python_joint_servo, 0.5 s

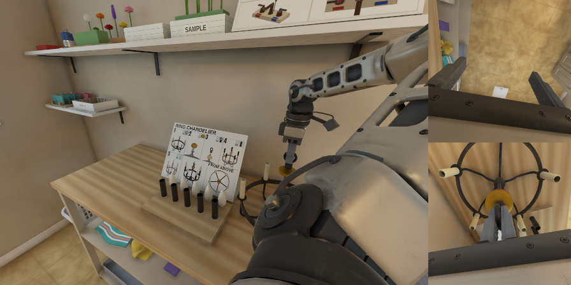R joints 39 144 -72 100 -52 70 139, 94 -615 1117, 0 0 -100, 6 100 0, 7. L joints 149 14 -119 75 -34 98 -130, 398 67 1327, 0 0 -100, 0 100 0, 110. Torso joints 478. Base. Head -62 24. Camera 84 -81 1386, 43 -81 -41, -88 -47 0
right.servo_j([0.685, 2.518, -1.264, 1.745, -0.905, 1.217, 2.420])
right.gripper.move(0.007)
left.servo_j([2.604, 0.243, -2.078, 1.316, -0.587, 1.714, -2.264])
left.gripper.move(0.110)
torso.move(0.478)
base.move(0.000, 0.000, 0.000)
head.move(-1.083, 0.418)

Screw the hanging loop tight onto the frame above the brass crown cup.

right.servo_j([0.683, 2.518, -1.263, 1.746, -0.904, 1.216, 2.425])
right.gripper.move(0.035)
